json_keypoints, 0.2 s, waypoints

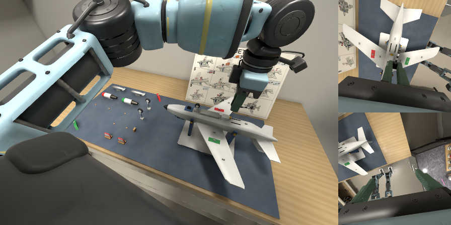R 421 -304 363, 0 0 -100, 0 -100 0, 110. L 534 -1 228, -1 0 -100, -99 -13 1, 12. Base. Head 29 46. Camera 192 38 491, 61 33 -72, 48 -88 0
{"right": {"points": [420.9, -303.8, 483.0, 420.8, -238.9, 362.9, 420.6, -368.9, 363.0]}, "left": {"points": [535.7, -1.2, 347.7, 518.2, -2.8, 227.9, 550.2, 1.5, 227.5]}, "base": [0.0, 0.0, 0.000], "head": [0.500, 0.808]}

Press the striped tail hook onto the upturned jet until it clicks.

{"right": {"points": [420.7, -303.7, 483.3, 420.8, -238.7, 363.3, 420.6, -368.7, 363.2]}, "left": {"points": [548.3, -41.8, 334.6, 537.9, -43.1, 214.6, 558.1, -40.4, 214.6]}, "base": [0.0, 0.1, 0.000], "head": [0.499, 0.806]}
